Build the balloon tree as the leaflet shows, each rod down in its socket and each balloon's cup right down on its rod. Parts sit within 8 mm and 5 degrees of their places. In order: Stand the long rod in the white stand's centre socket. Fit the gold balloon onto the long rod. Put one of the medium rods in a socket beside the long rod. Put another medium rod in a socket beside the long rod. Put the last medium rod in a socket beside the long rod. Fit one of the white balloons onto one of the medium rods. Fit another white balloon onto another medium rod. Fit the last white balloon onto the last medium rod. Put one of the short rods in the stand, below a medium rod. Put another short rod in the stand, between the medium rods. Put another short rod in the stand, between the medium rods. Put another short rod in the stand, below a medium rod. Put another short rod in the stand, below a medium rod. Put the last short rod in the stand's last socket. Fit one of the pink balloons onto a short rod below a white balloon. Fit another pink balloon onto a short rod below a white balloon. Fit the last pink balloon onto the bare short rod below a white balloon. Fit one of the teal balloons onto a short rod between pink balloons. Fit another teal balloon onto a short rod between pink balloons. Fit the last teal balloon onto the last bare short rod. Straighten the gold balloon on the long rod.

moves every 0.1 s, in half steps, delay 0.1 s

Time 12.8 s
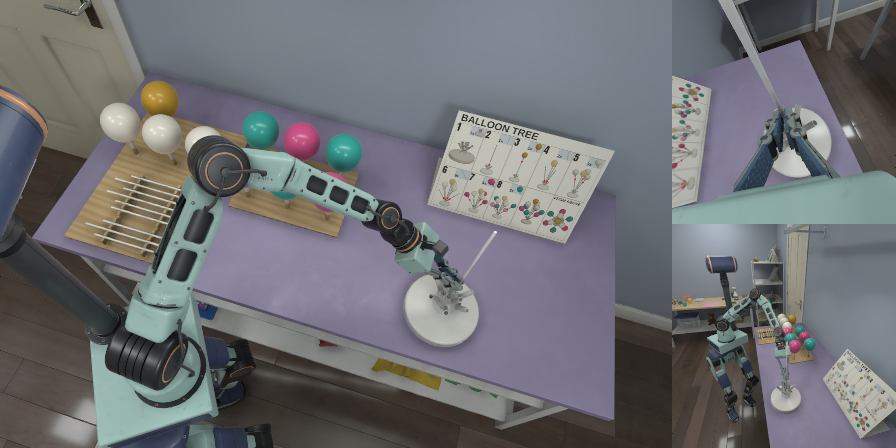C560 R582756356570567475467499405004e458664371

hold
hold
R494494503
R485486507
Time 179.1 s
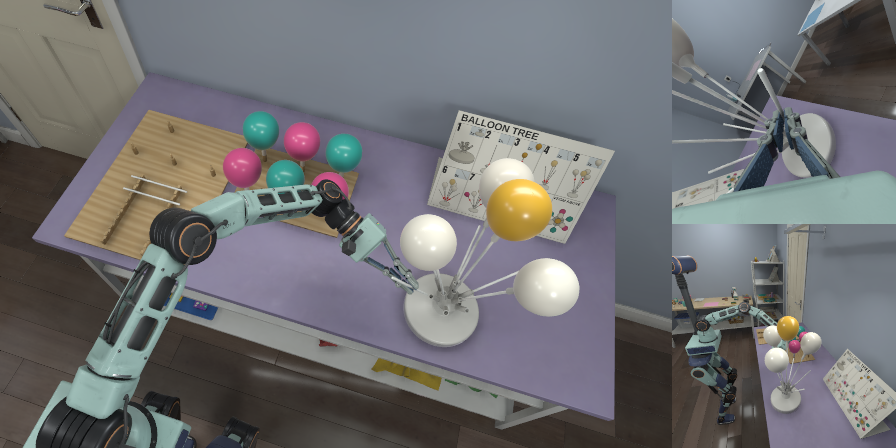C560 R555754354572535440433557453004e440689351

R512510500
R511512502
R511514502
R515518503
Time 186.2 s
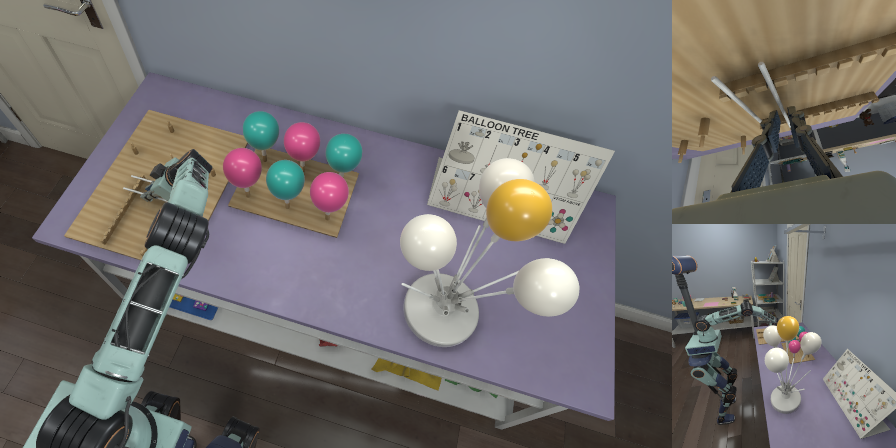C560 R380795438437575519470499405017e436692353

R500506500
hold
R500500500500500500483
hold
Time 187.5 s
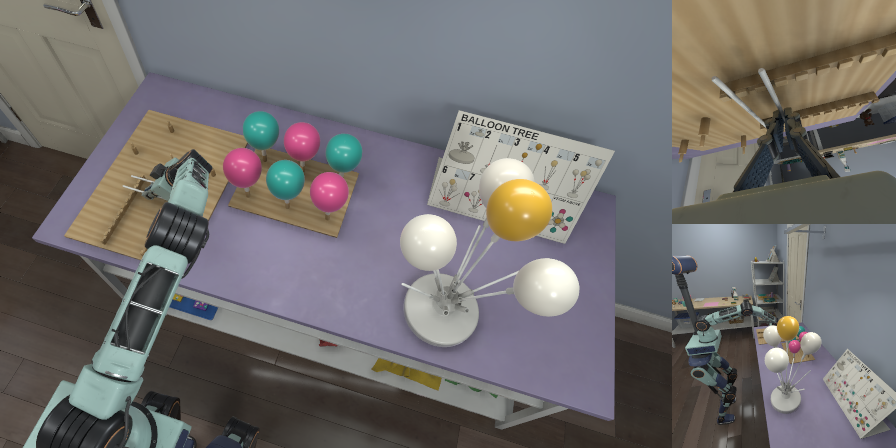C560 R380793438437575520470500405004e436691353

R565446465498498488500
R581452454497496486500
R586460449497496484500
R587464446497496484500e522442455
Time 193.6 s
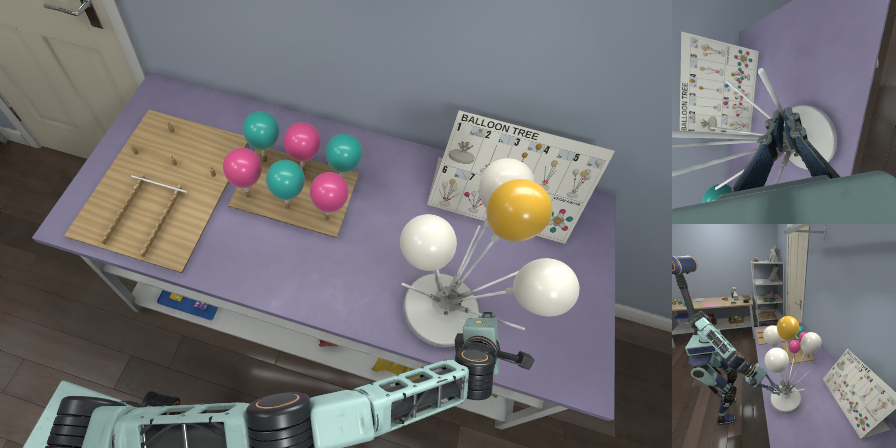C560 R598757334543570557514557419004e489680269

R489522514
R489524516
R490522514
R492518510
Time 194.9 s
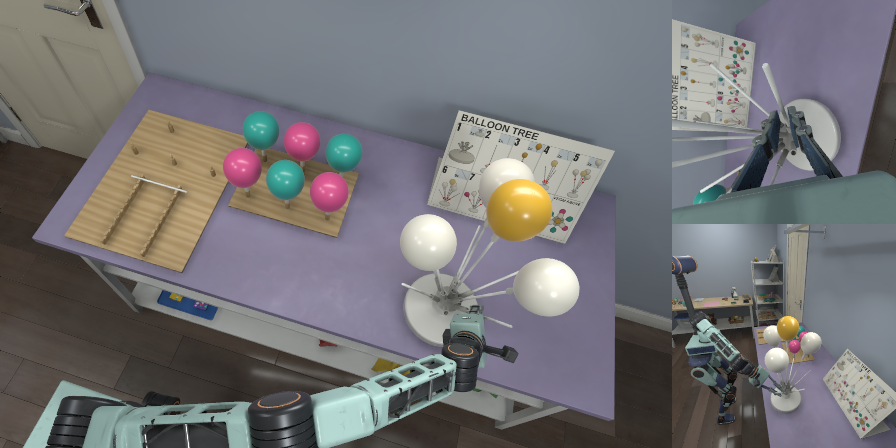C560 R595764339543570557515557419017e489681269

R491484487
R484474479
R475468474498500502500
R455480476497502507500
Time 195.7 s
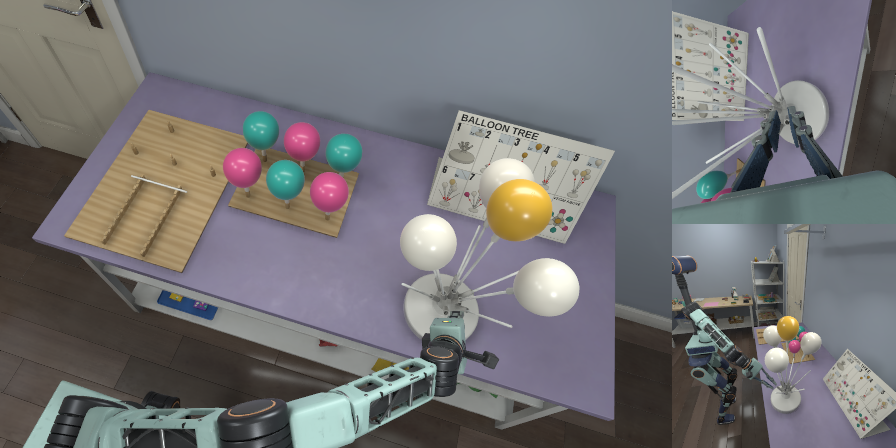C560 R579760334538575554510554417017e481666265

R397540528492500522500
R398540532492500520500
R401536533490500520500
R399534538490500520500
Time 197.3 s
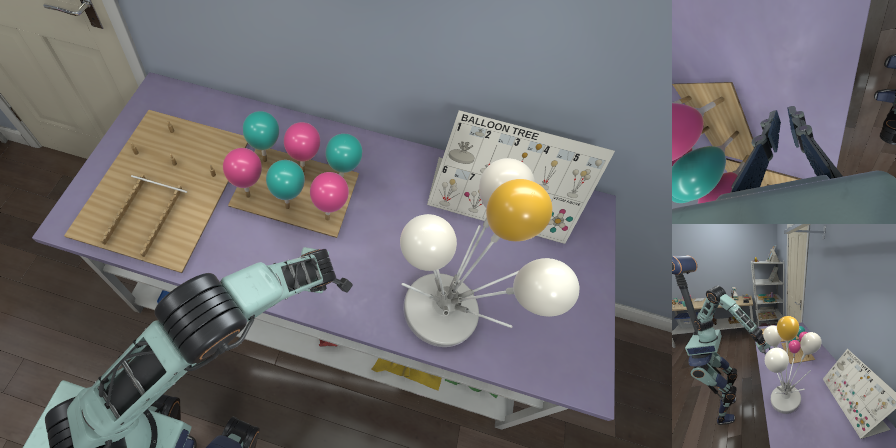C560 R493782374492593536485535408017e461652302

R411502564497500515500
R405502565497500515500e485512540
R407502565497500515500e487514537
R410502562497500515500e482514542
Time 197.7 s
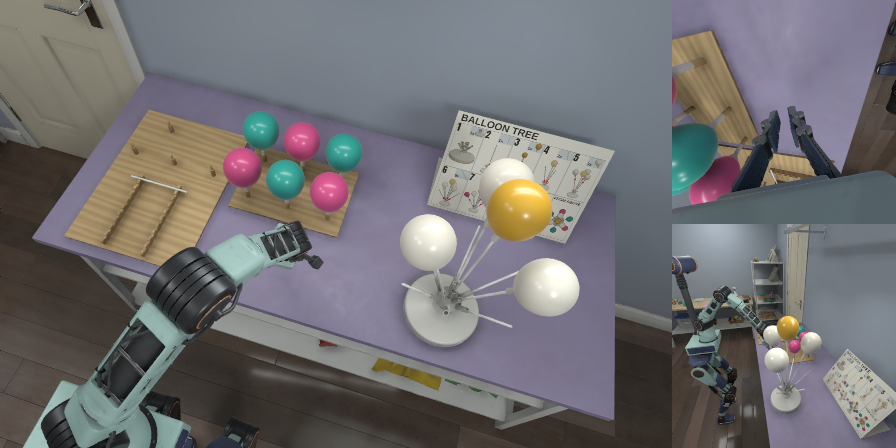C560 R472783389481592534481530407017e457654312

R406500563497498515500e478516545
R406500561497500515500e478518543
R405500557497500515500e478518543
R405500557497500515500
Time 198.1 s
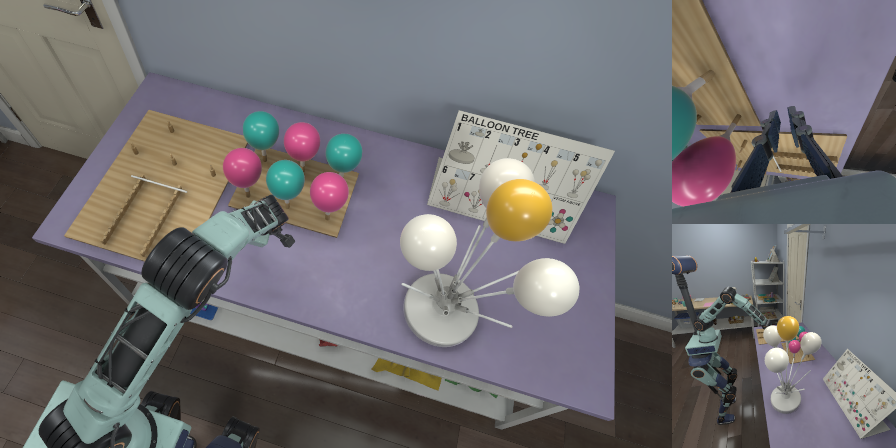C560 R452783402471591531478525406017e452658322

R404500559497500517500
R404500559495500517500
R405500557495502515500
R401500558495502515500
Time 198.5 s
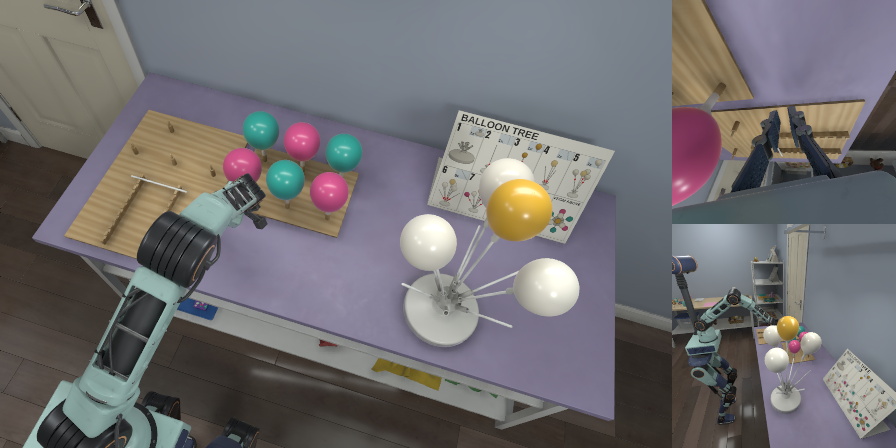C560 R432783415460588528475519405017e447663332

R404500559495500517500
R408502561495500517500
R410502560495502517500
R406502563495502517500
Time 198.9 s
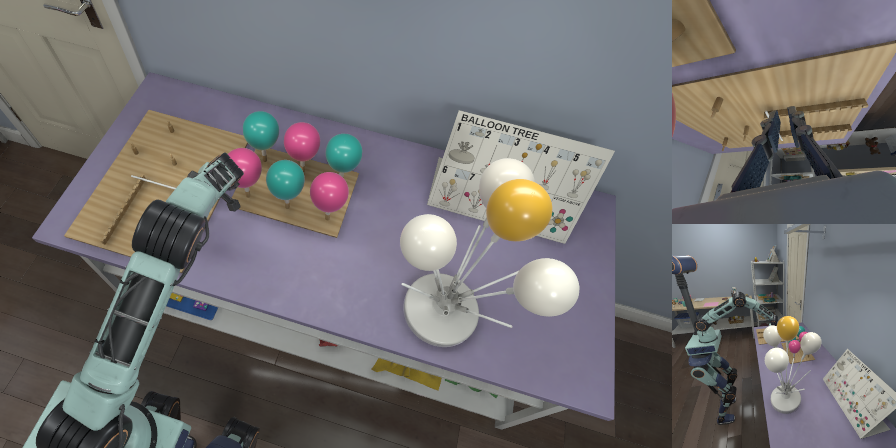C560 R411784428450584524473511404017e440671342

R411502564495500517500
R418504563497500515500
R433504556496502513500
R451502542498502511500
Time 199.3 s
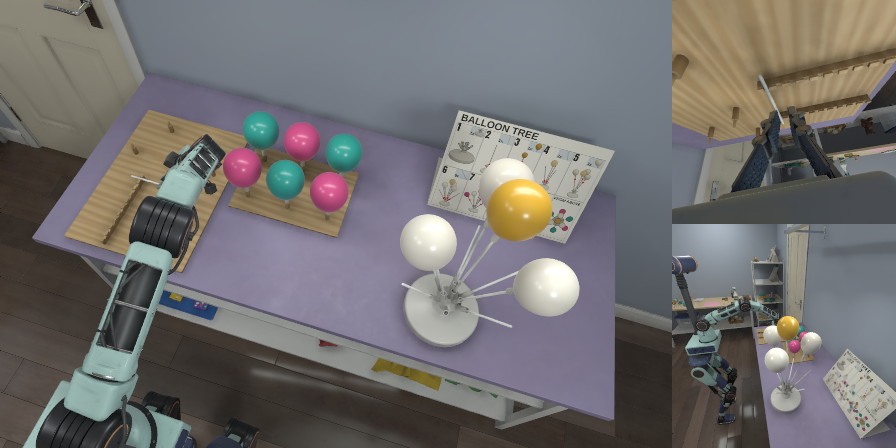C560 R391785442441578520472503404017e431685352

R469502528500502508500
R483500518501502506500
R493500507
hold
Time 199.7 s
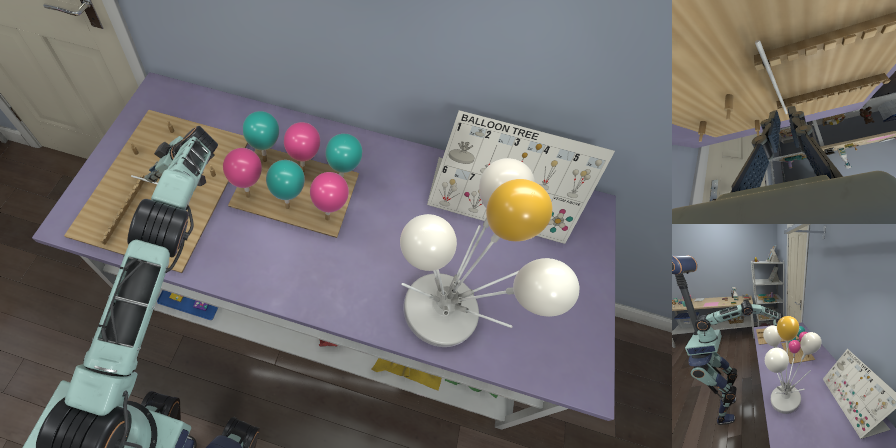C560 R383785449436575519471499404017e427694356

hold
hold
hold
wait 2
R500514500
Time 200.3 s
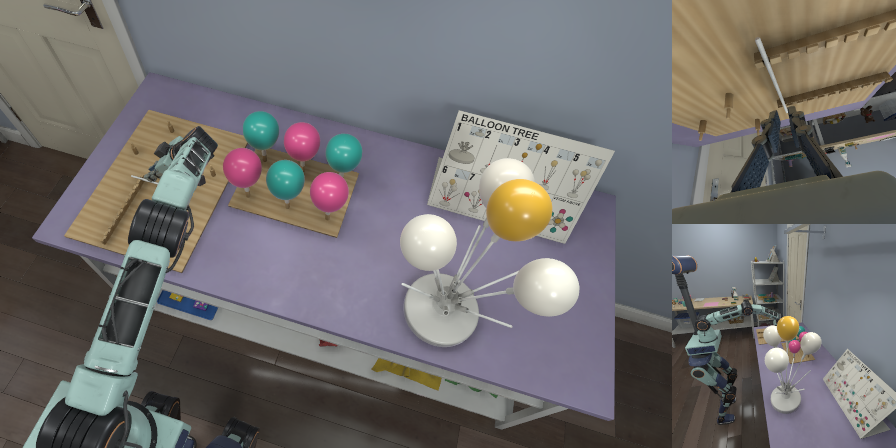C560 R383785449436574520471500404017e427694356

R500528502
R500538502
R502540500
R502534500
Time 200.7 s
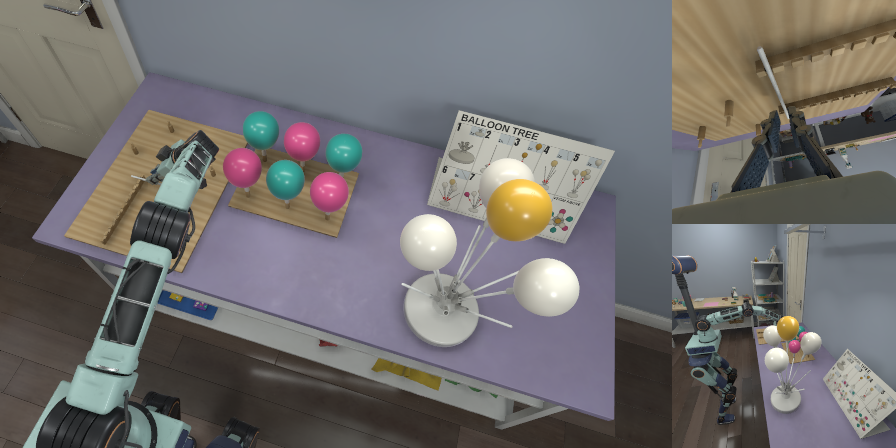C560 R383790449436574519471500404017e427698357

R500526500
R500516500
R500508500
hold
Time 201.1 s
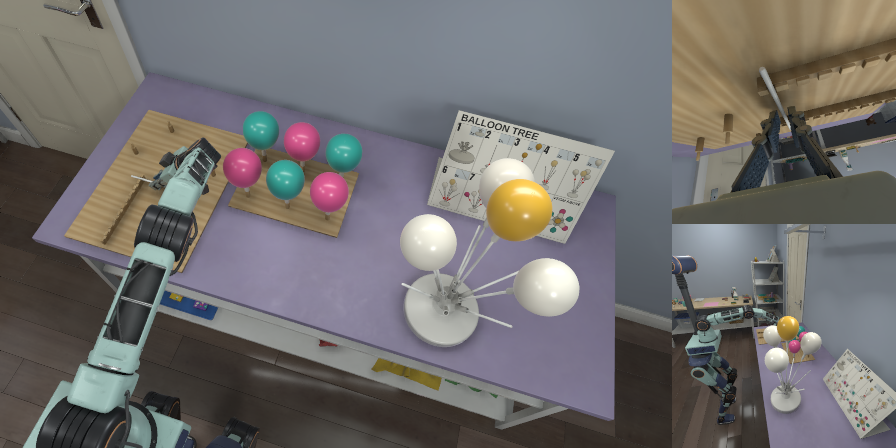C560 R383796449436574519471500404017e427702358

R500500500500500498483
hold
R498500500500500500500
R500500500
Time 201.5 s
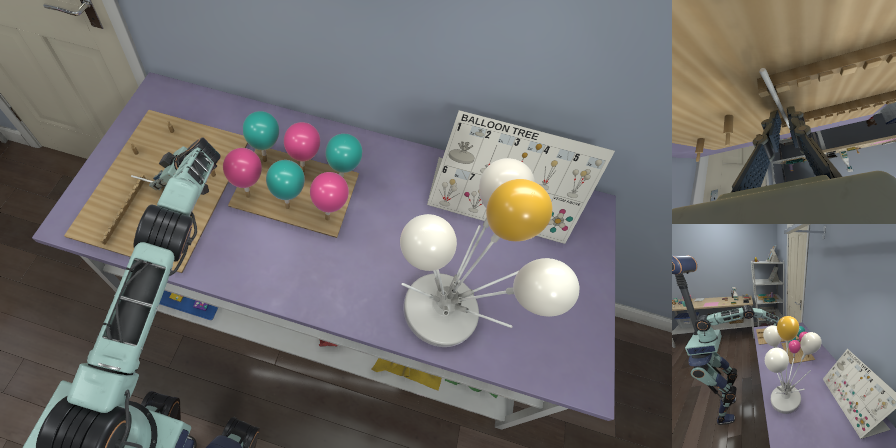C560 R383796449437575519471500404010e427702358

hold
hold
R500498500
R500486500
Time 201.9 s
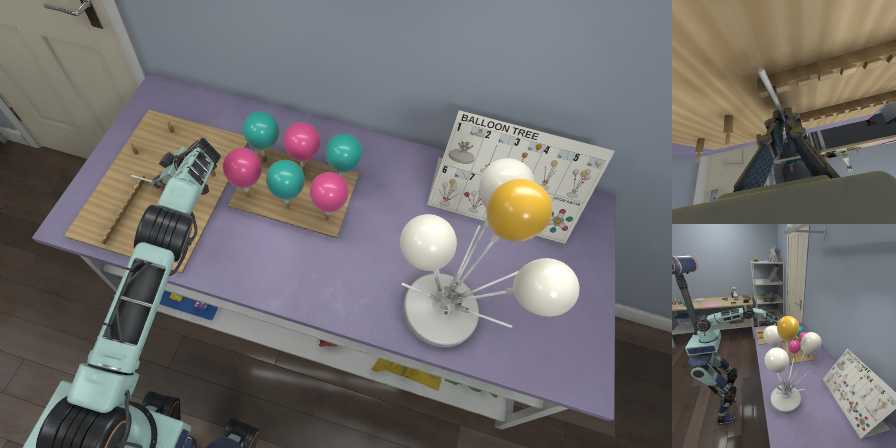C560 R383796449436575520471500404005e427702358

R502470498
R506448491502498498500
R517430480503496495500
R532420465504496489500
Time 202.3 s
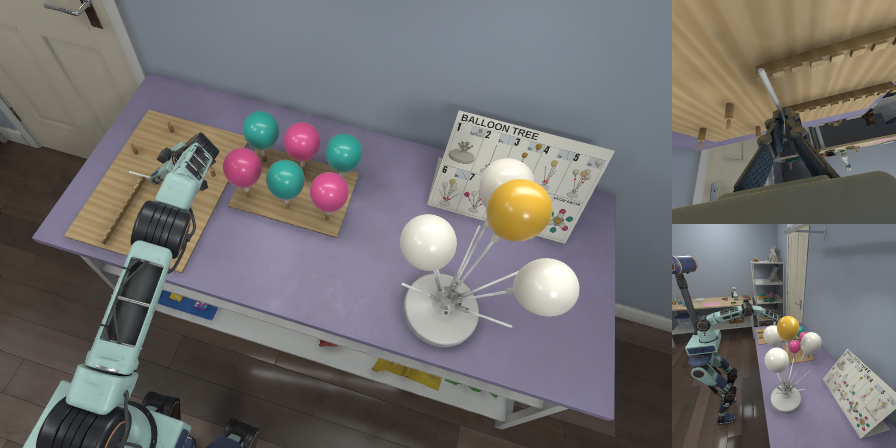C560 R384788448437575520471501404004e428696357

R545420450507494484500
R554428441509490482500
R561436437509490482500e521408439
R565442435508490480500
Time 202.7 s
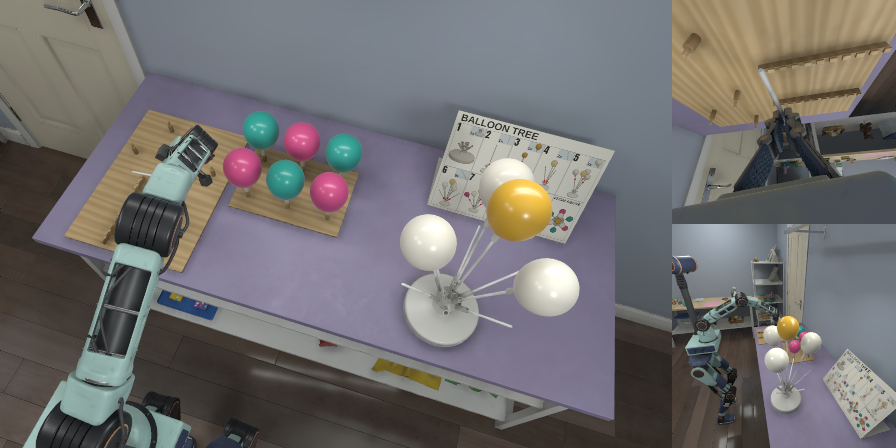C560 R394771437445580523476511404004e431673347

R566444432510490480500
R568446432510488480500
R570450431510488478500
R572454431510490478500
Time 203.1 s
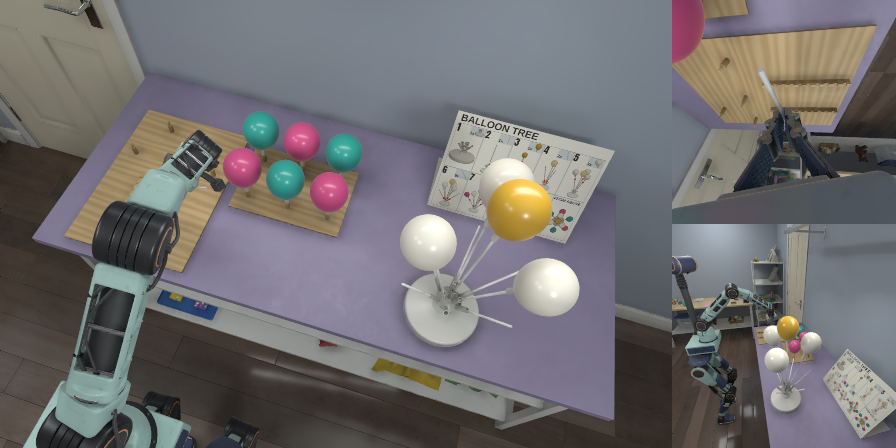C560 R409759423456586527486523404004e434655331

R572456429512490477500
R574458431512490477500
R575460433512490477500
R577462432512488477500
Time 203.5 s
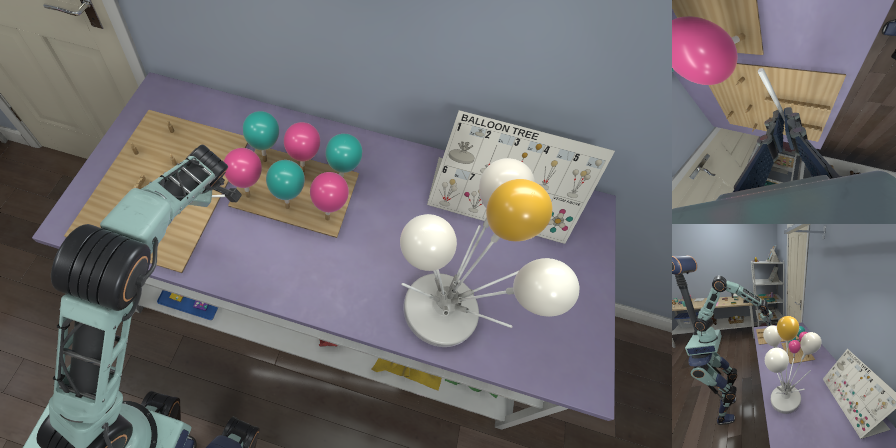C560 R425749407469589533497534406004e432641313

R579462434512488477500
R583464433514490477500
R581468435514490479500
R584470437514490479500
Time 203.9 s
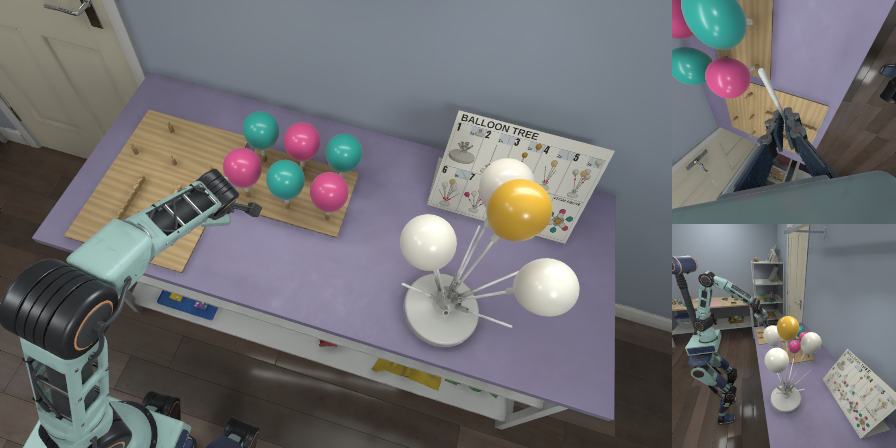C560 R442741392481589541511543411004e427633297

R586472439514490477500
R586474439516490477500
R588476440516490477500
R593480441515490475500
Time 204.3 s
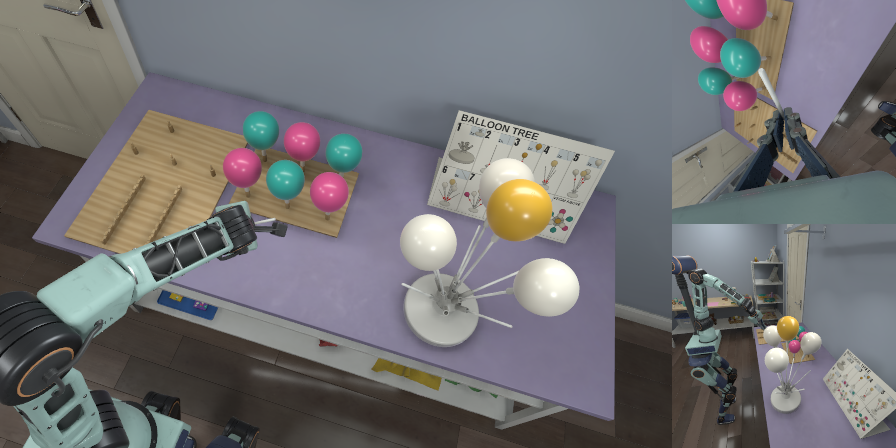C560 R461735378492586551525551418004e421629285

R593484441515490475500
R591488446517492474500
R590492450516492477500
R591496452515490475500
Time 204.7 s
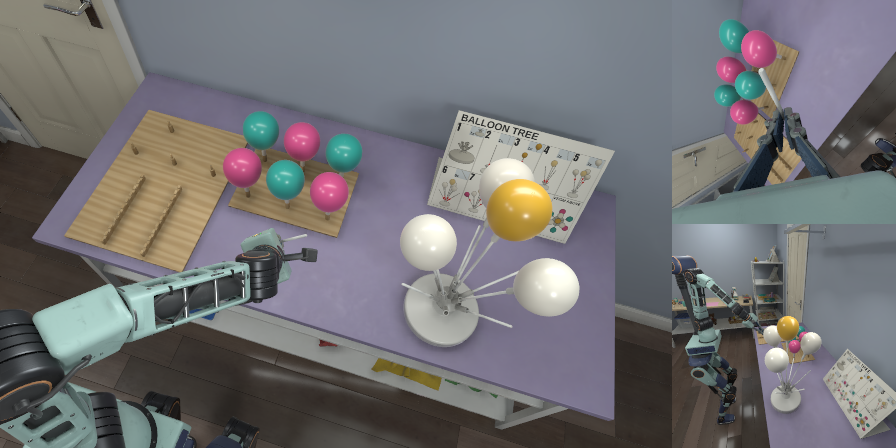C560 R481732366504579561541555427004e419628279

R591500454515490475500
R593504454515492473500
R593508456515492473500e555512487
R594512457515492471500
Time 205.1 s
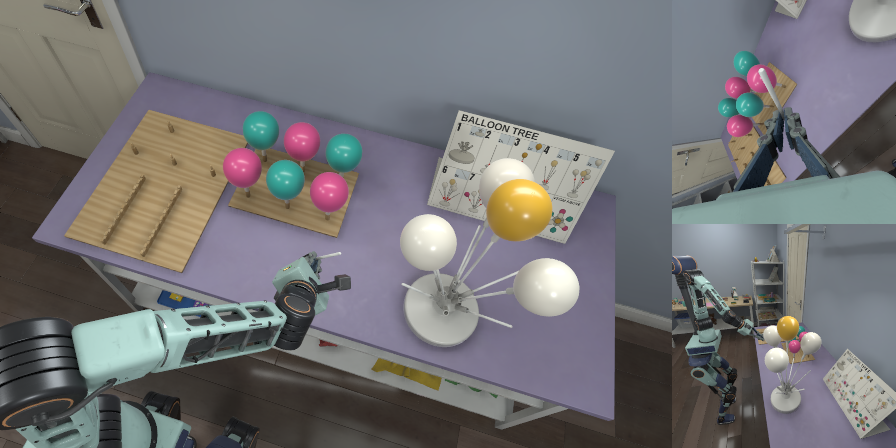C560 R500732356513570570556554437004e426629278

R600514456516492468500
R602518458516494468500
R602522460516494466500
R598524461516494466500
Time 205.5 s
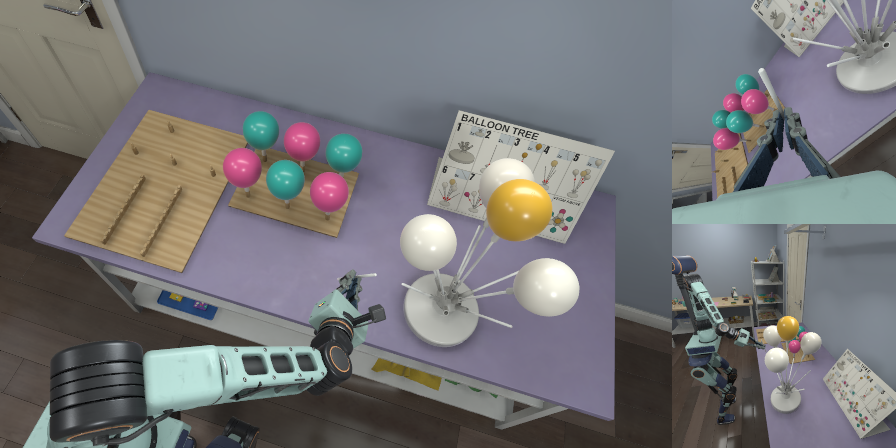C560 R522736347523557579570546446004e442634274

R597526463516494464500
R593528466516494464500
R593532466516496464500e588570459
R591534464516498464500
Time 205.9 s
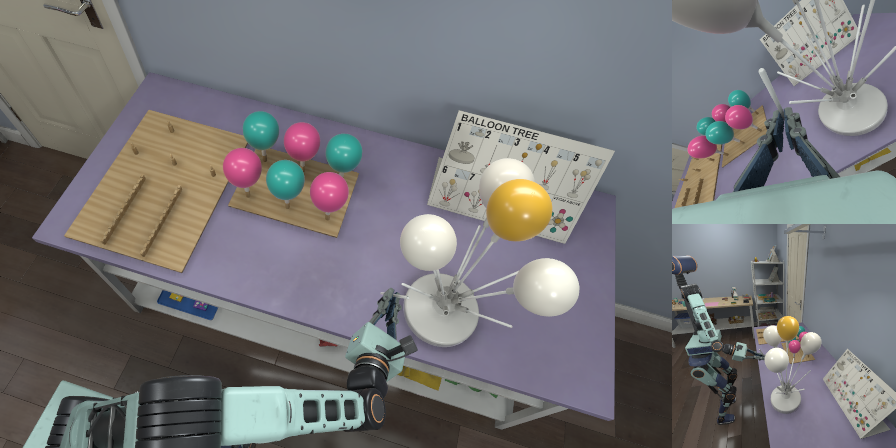C560 R543742339531540586583532455004e462646269

R587534465516498464500
R583534468516496464500
R578532471516498464500
R566530473512500469500
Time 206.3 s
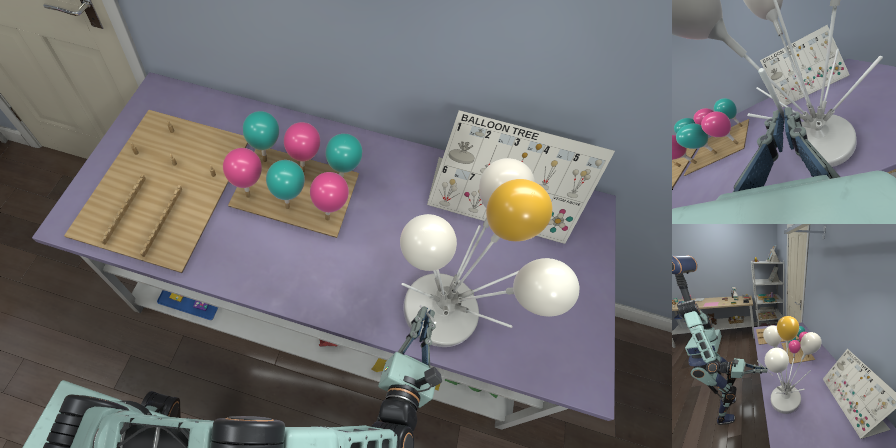C560 R562749331536521591591514461004e479664260

R551524478510500476500
R534516485507500482500
R519510492504500489500
R508504498503500495500
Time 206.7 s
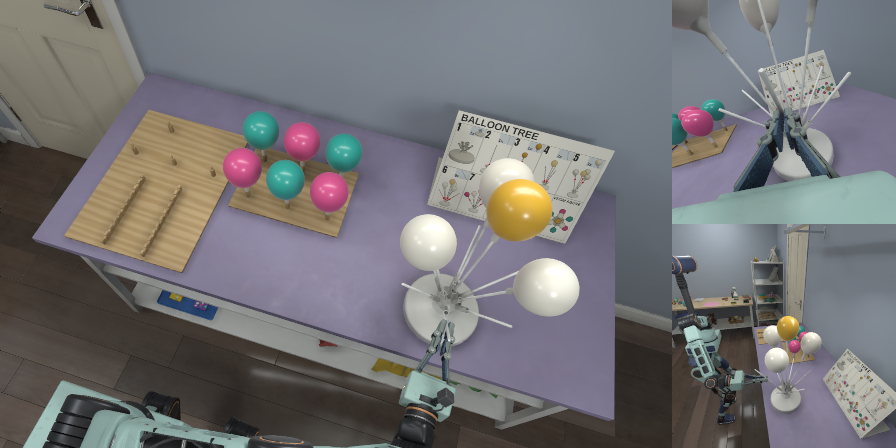C560 R572754327538508592592501462004e488681256

hold
hold
hold
hold
hold
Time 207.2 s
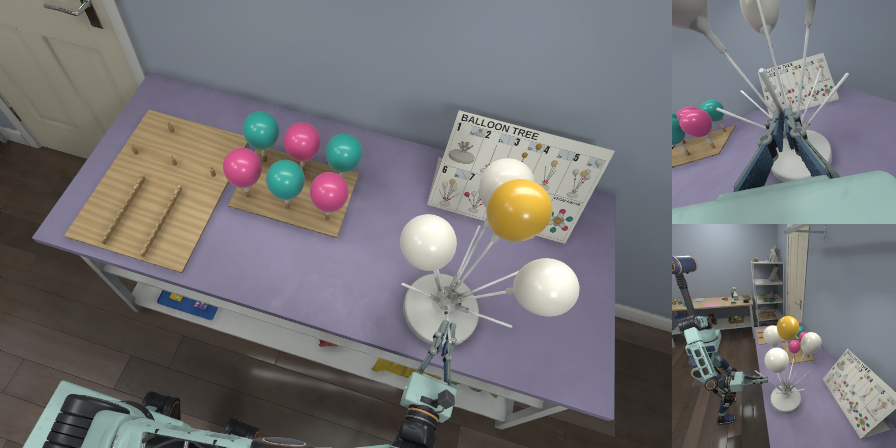C560 R573754327538507592592500462004e489683255

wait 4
R501506504498500498500
R502512508
R502516512
R504514511
R504514511
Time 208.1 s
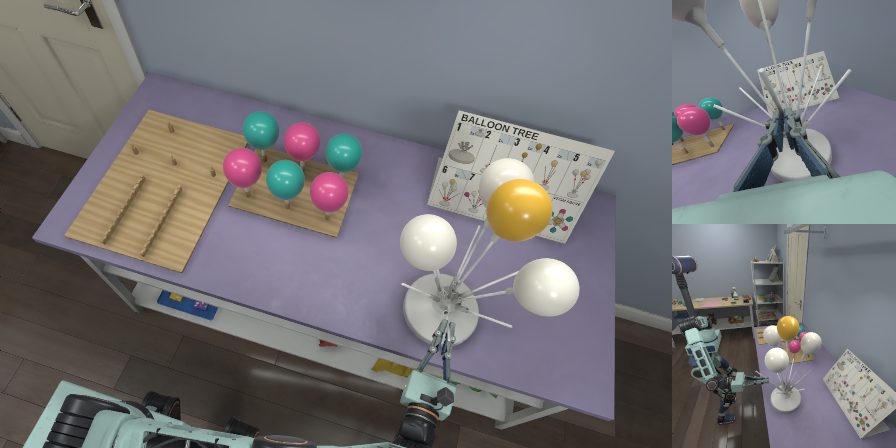C560 R573757328538507592593499462004e489684256

R504516511
R507520513
R507522515
R507524517
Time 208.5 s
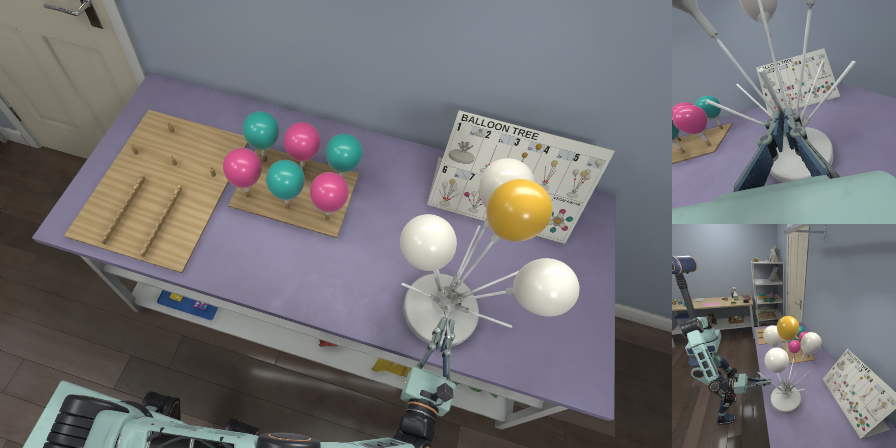C560 R574760331538507592593499462004e491688257

R507522517
R507520515
R504514509
R503508506500502500500
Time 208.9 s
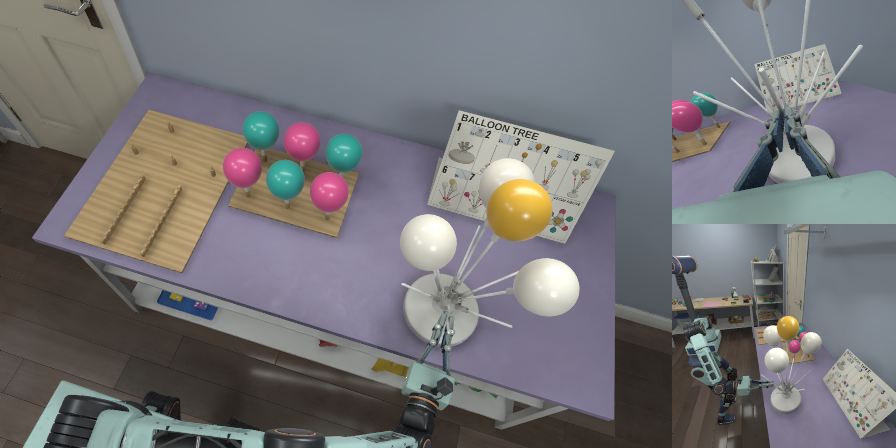C560 R575765334538508592593499462004e493693259

hold
hold
R502504502500500500511
hold
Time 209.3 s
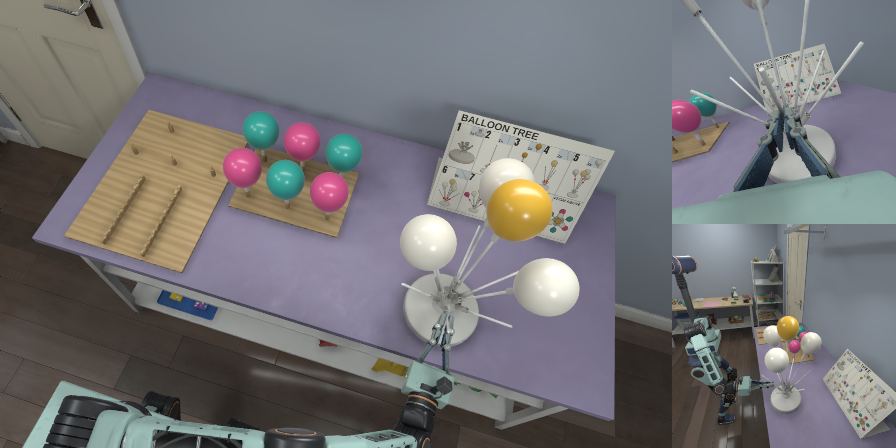C560 R575765334538507592592500462004e493693259

R500502502
hold
R497498493
R494498479
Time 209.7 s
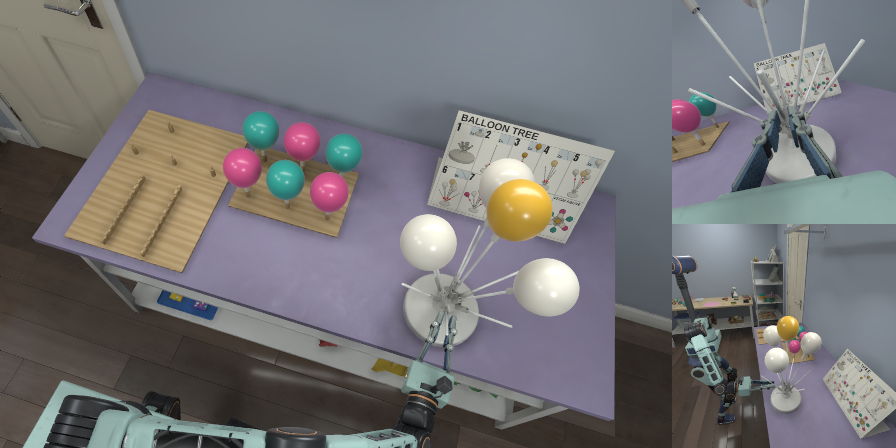C560 R576766335538507592592499462017e493694260

R485496466
R476496458498498500500
R455492470496492499500
R427486494493484495500
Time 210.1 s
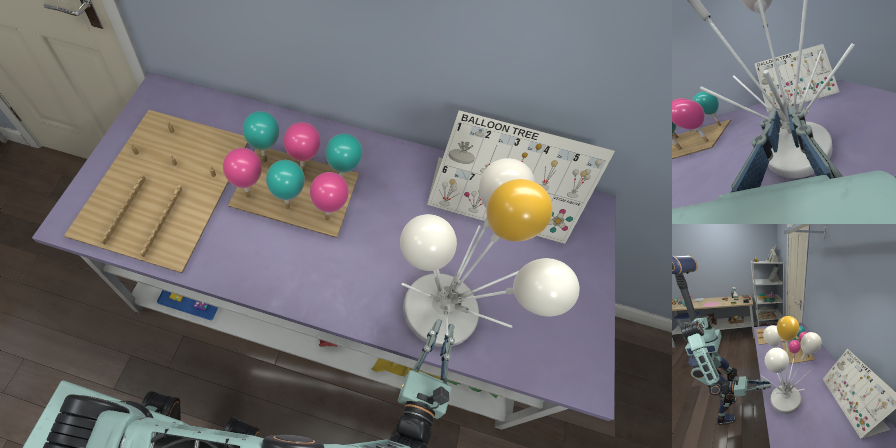C560 R572765328538508592593499462017e491691256

R408486518489478496514
R396484530487474494500
R395484539486472492540
R397484544486472492535
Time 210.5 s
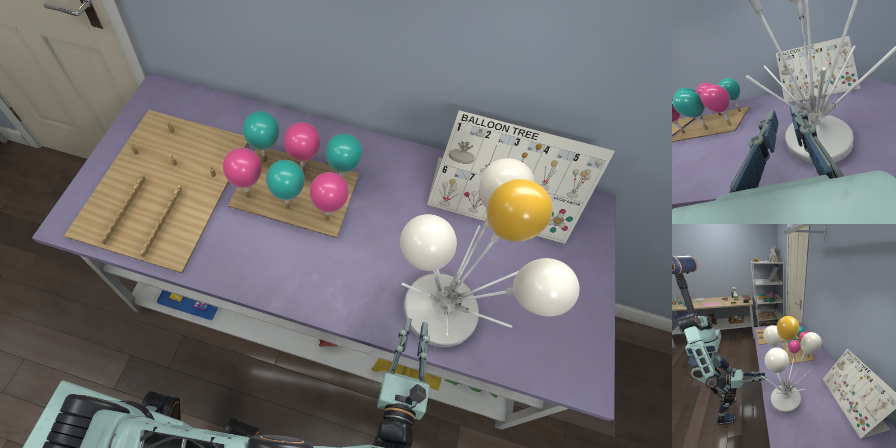C560 R554762330525514596597494475030e487679256

R400486552486472492540
R399486558484470493540
R409488565486470490540
R415488576486470489540
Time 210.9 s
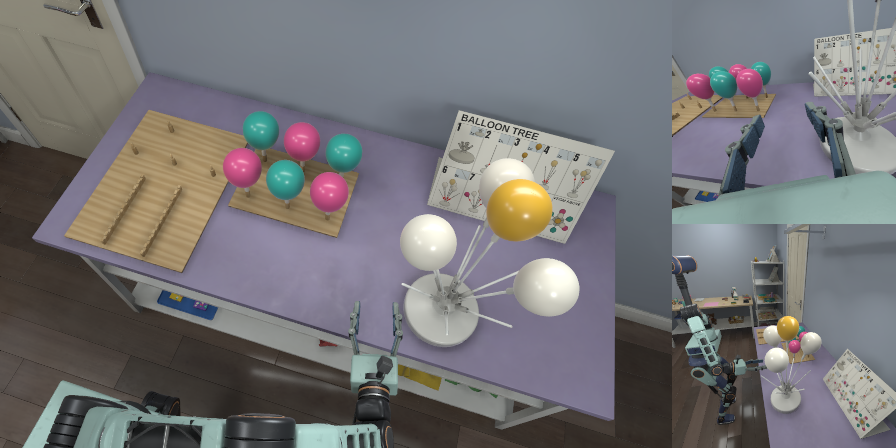C560 R532759340507523597599487496081e482667263

R425492586485470487529
R441494595485472487500
R457498604487472484500
R474500609488474482500
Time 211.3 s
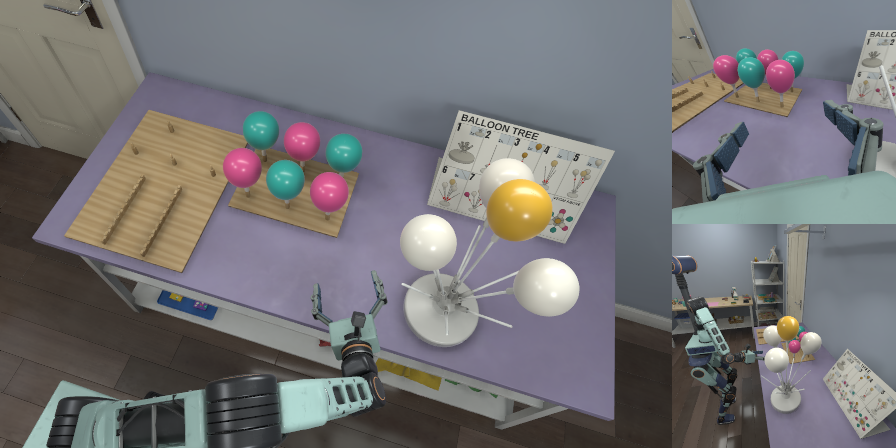C560 R516757358489534594596478519124e477661274

R487504611491478483500
R497504611491482483500
R503506611490484482500
R507508611492484481500
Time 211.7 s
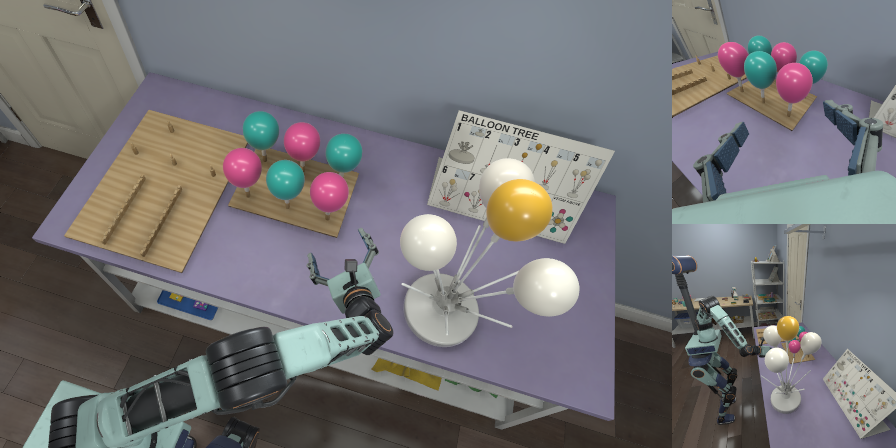C560 R513757383478543587587468538124e477663289

R508508602493486483500
R507508588495490485500
R502504565497494486500
R502502540498496492500
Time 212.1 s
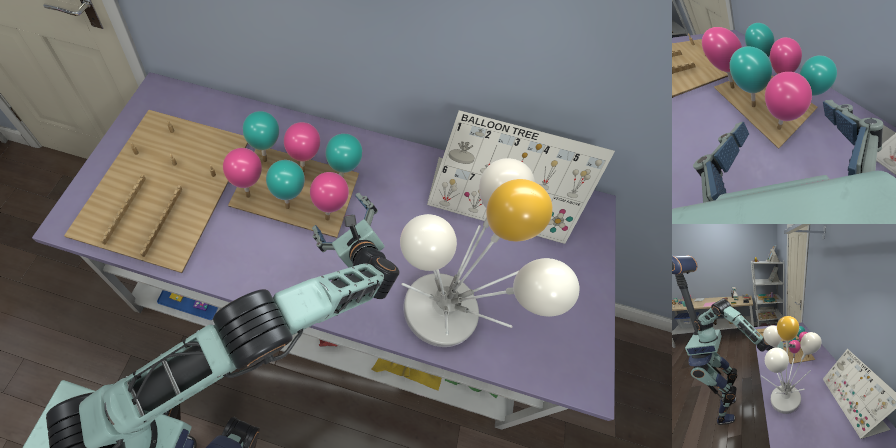C560 R514759405473551582577460550124e477671304

R502502520499498496500
R502502508
hold
hold
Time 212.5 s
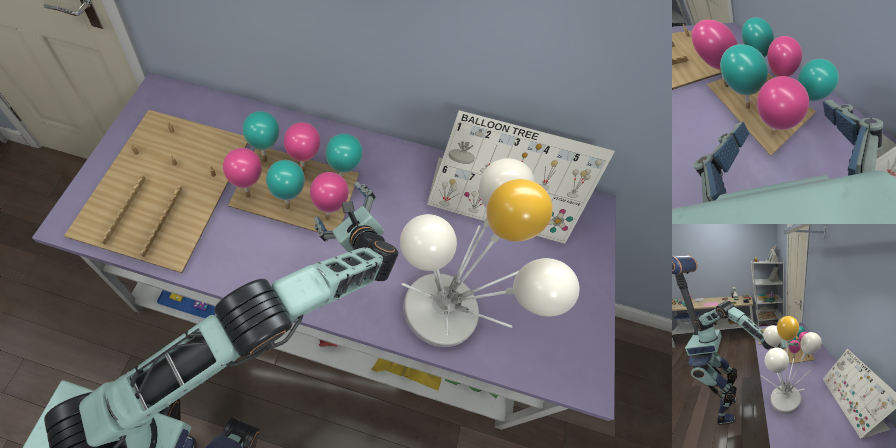C560 R514760411473553580574458552124e476673308

hold
hold
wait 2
R494510513500500498500
R487520529
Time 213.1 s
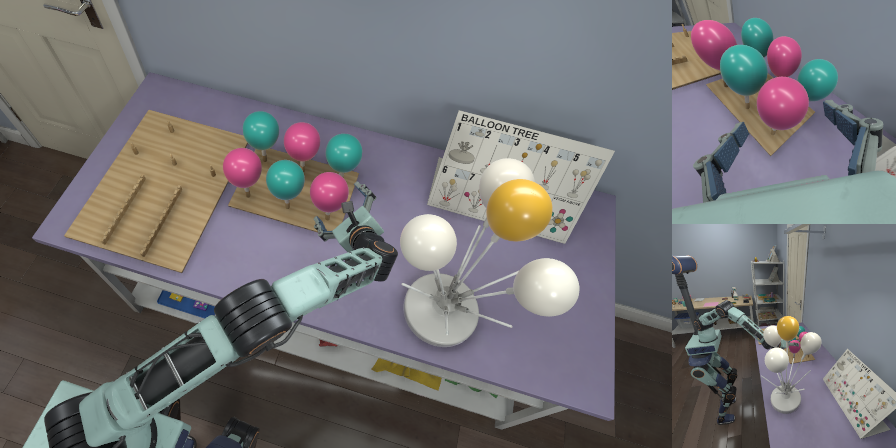C560 R514760411474553581574458552124e476673308

R482532544500498498500
R480536553
R481534550
R486528541
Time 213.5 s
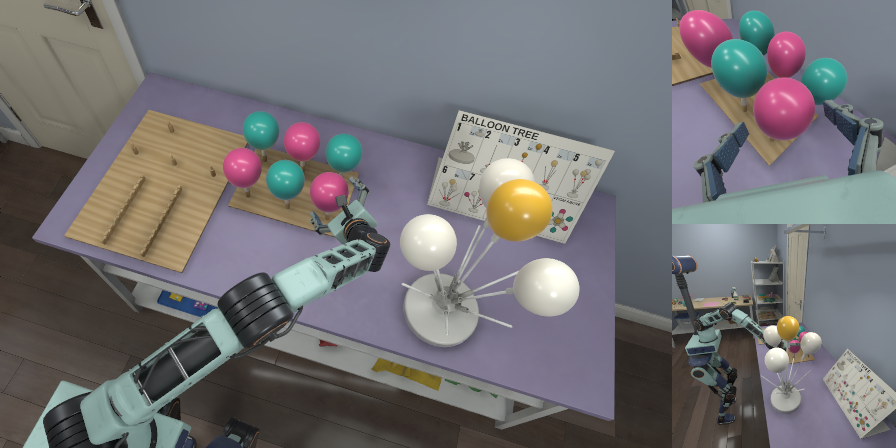C560 R511766419474554580573457553124e477678313

R492516524
R498506511
hold
R500500500
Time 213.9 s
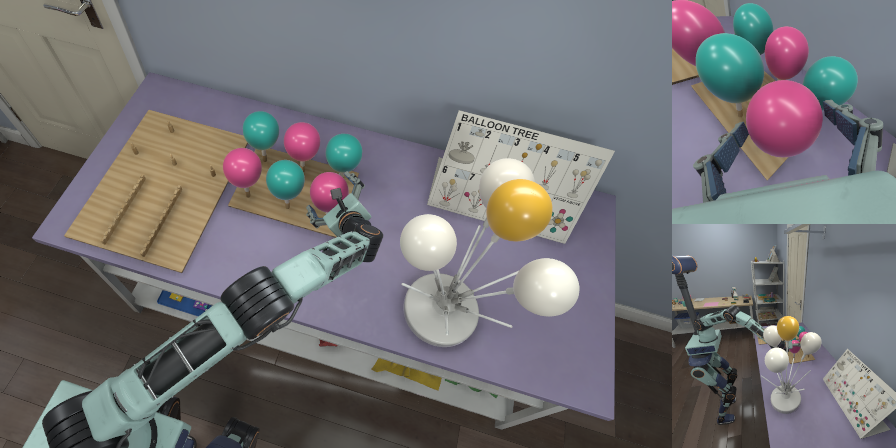C560 R509770426474554580573457553124e476683317

R500500500502500500472
hold
hold
hold
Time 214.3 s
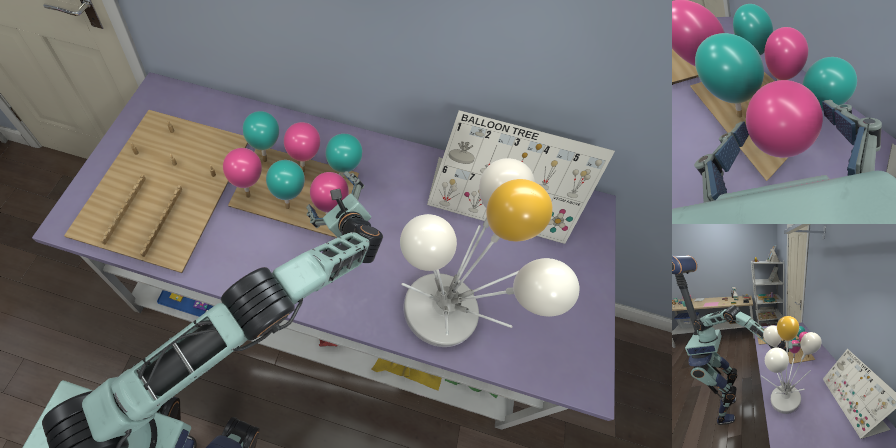C560 R509770426474553581573456552119e477683317

hold
hold
R500498500
R500488502498502502500
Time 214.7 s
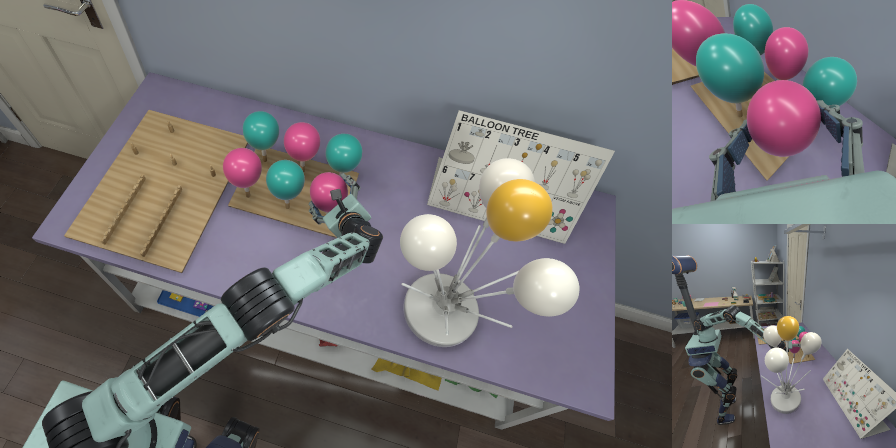C560 R509770425474553581573456552101e477683317

R500472502
R498456500498502502494
R498444500
R494424501e473454497
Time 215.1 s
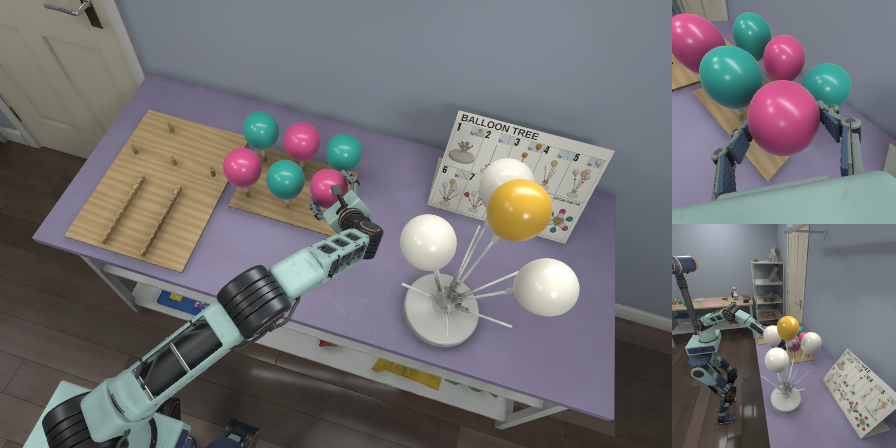C560 R509764426474553580575458552100e475679316

R491408504
R485398505
R479394508498500498500
R471392510
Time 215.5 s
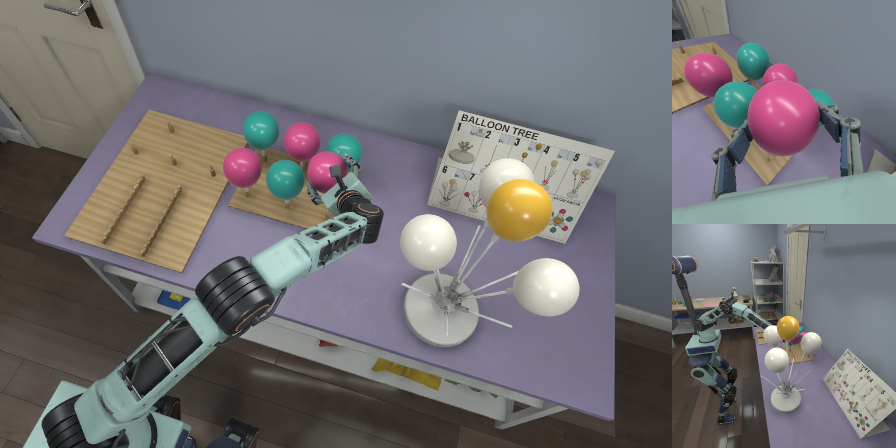C560 R507745426475554580575458552099e469668315

R466394513496500501500
R464396513
R460396516496500501500
R452398517494500501500
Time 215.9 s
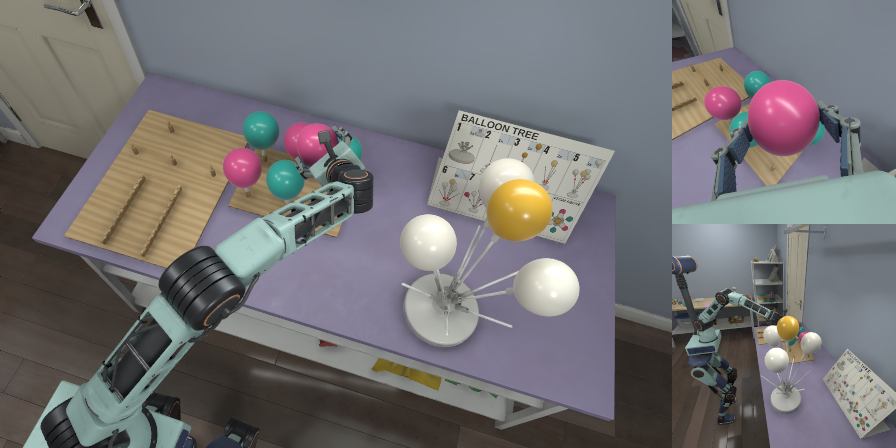C560 R500722429475556579575460552099e459656313

R448400518494500501500
R444404517494498503500
R440408518494498503500
R435412521494498503500
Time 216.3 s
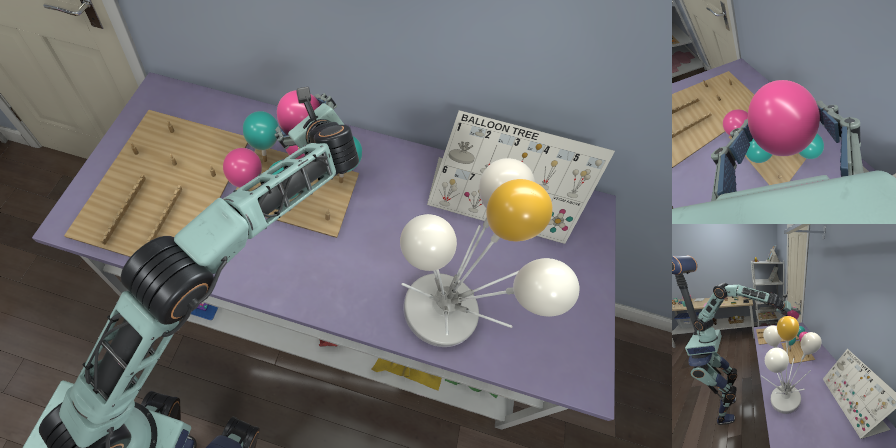C560 R489700433474559576576463554099e449649313

R428420520493496503500
R432436517493496505500
R440454514493496505500
R455472509495494505500
